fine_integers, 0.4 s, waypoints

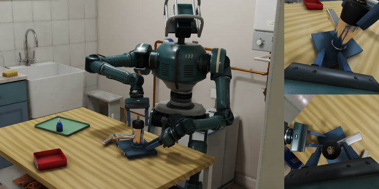R 505 -106 134, 39 18 -90, 42 -91 0, 71. L 522 -44 36, 8 -84 -54, -100 -9 0, 40. Base. Camera 2095 343 753, -93 -25 -28, -27 96 2
50482,-10609,13427,-29092,-6432,-6519,7099,52204,-4384,3628,17008,-15571,9282,4048,0,0,0

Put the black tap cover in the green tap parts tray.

50724,-10695,13257,-29062,-6460,-6558,4473,52013,-4132,1575,17314,-15853,8923,4049,6,-3,1
